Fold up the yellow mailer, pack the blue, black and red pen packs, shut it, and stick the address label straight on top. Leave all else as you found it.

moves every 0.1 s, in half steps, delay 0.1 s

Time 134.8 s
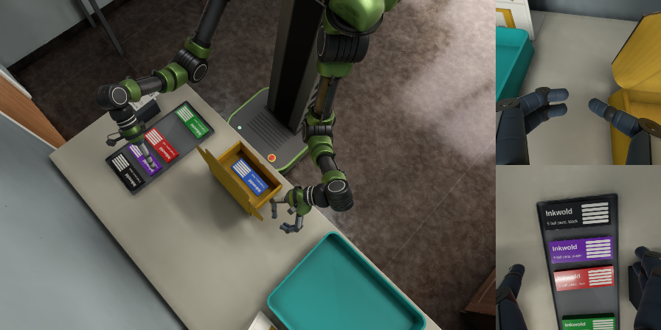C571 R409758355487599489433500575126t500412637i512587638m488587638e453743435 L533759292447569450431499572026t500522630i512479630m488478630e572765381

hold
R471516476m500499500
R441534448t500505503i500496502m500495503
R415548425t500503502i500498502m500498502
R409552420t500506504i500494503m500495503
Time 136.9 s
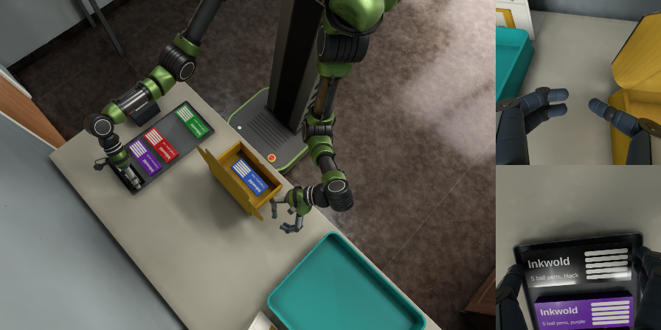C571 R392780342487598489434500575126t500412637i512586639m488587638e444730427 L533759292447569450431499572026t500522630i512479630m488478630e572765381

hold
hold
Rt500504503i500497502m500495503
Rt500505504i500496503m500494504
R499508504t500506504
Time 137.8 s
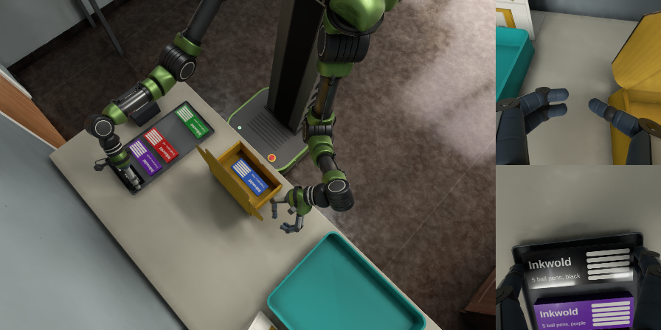C571 R392780342486598490434499575126t500413638i512585641m488587639e444730427 L533759292447569450431499572026t500522630i512479630m488478630e572765381

Rm500489506
Rm500489506
R501510504m500489506
Rm500488506
Rm500487506
hold
hold
Rm500488506
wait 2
Rt500506503i500493503m500489505
Rt500517508i500485507m500480508
Rt500519508i500483506m500478508
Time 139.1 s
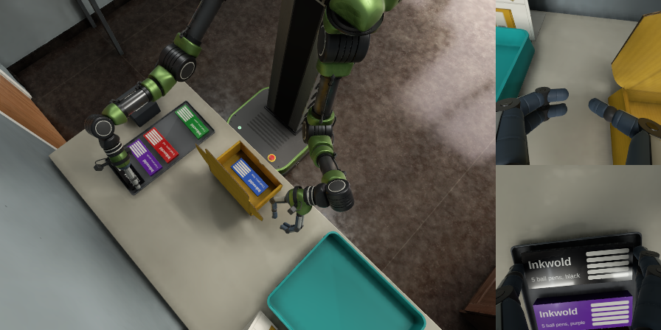C571 R392780342486598490434498575126t500414639i512583641m488586641e444730427 L533759292447569450431499572026t500522630i512479630m488478630e572765381

Rt500519508i500485506m500477509
Rt500519508i500485506
R501508504t500521508i500485506
R501504504t500522508i500484506
R501496504
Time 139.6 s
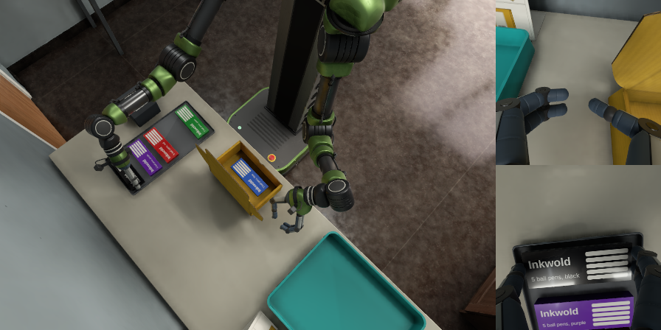C571 R392780341486598489434499575126t500415639i512581642m488582642e444730427 L533759292447569450431499572026t500522630i512479630m488478630e572765381

R500484506t500523509i500482507m500479508
R500464506
R502426506t500524509i500481507m500477508
R509396508i500485505
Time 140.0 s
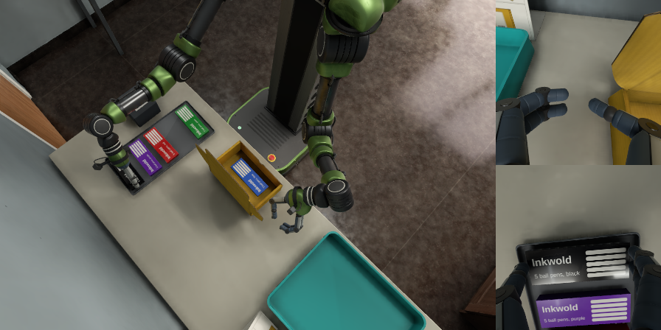C571 R392777342486598489434499575126t500426644i512572646m488576645e444730427 L533759292447569450431499573026t500522630i512479630m488478630e572765381

R533398525t500522505i500481503m500477502
R562416547t500519503i500483502m500481500
R573450556t500494496i500503497m500506496
R554474543i500507497m500508497
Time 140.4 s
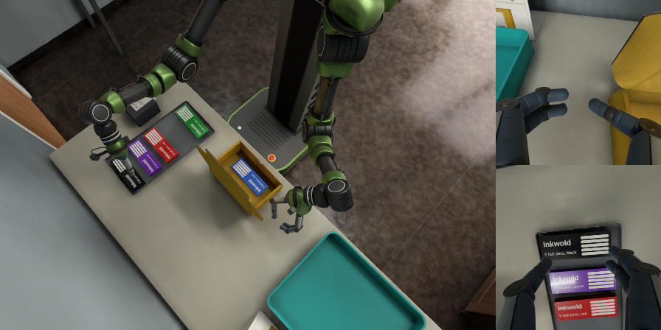C571 R397763346487598488434500575081t500452651i512551650m488547650e446732428 L533759292447569450431499573026t500522630i512479630m488478630e572765381

Rt500488495i500506497m500505497
Rt500499498m500500498
R503500503t500504499i500498499m500497499
Rt500505500i500497500m500495500
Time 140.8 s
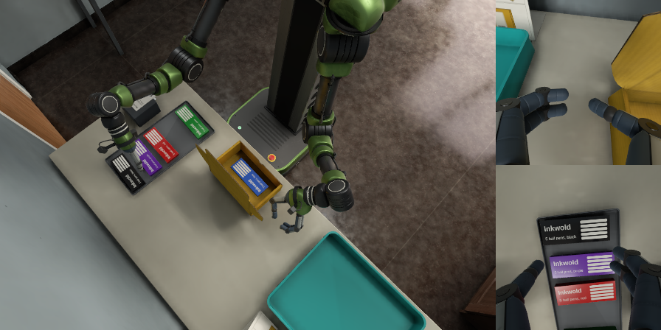C571 R403761350487598488434500575100t500440645i512558647m488555647e449738431 L533759292447569450431499572026t500522630i512479630m488478630e572765381

Rt500505500i500496500m500494500
Rt500506500i500496500m500494500
Rt500505500i500496500m500495500
R499498503t500505500i500496500m500495500
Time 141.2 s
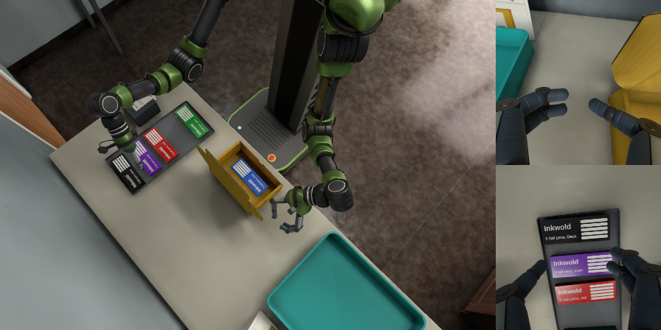C571 R403761350487598489434500575088t500446645i512554647m488549646e449738431 L533759292447569450431499572026t500522630i512479630m488478630e572765381

Rt500497500i500501500m500507500
Rt500487500i500511500m500517500
R501496502t500479500i500520500m500520501
R501488502t500475496i500525496m500523497
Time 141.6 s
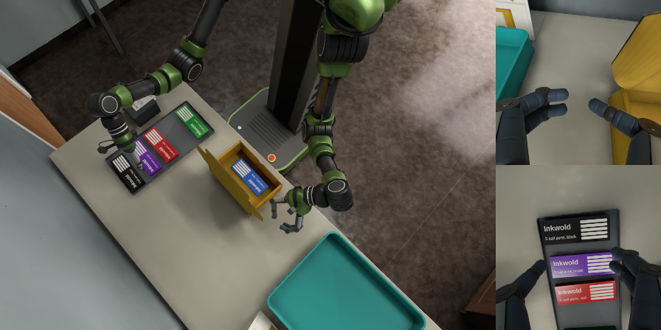C571 R402761350487598489434500575101t500440646i512559647m488558647e449738431 L533759292447569450431499572026t500522630i512479630m488478630e572765381

R501480502t500474490i500526490m500527490
R501482504m500521490
R501488504
hold
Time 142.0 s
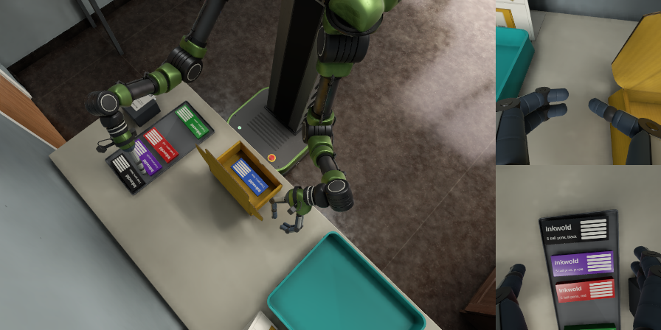C571 R403758350487598488434500575126t500412637i512586639m488585639e449737431 L533759292447569450431499572026t500522630i512479630m488478630e572765381

hold
hold
R483516487t500501502i500498502m500499502
R467534469500502500500t500502501i500496502m500499501
R452548455t500512506i500488506m500491505
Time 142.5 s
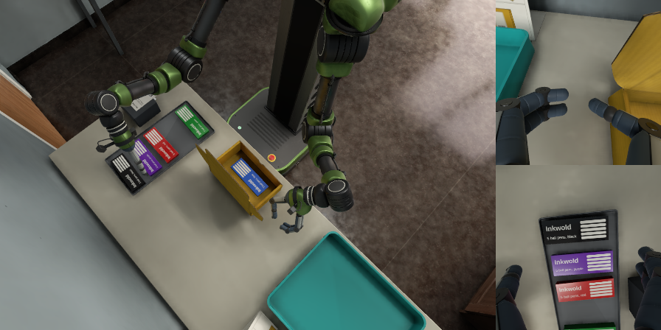C571 R402759349487598488434500575126t500410636i512589638m488588637e449737431 L533759292447569450431499572026t500522630i512479630m488478630e572765381

R449552453t500502501i500499500m500498501
R462538466i500502499
hold
hold
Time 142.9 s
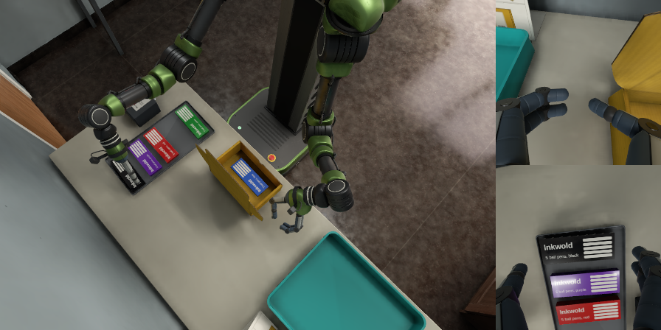C571 R395766342487599489435500576126t500415639i512584640m488585640e445730426 L533759291447569450431499572026t500522630i512479630m488478630e572765381

hold
hold
hold
R499526498t500499500m500501500
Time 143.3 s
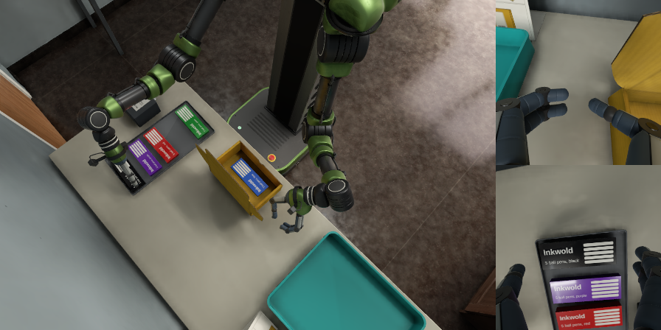C571 R394767341487599489435500576126t500413638i512586639m488586639e444729426 L533759292447569450431499572026t500522630i512479630m488478630e572765381

R497552497
R497566499
R498562501
R501546502
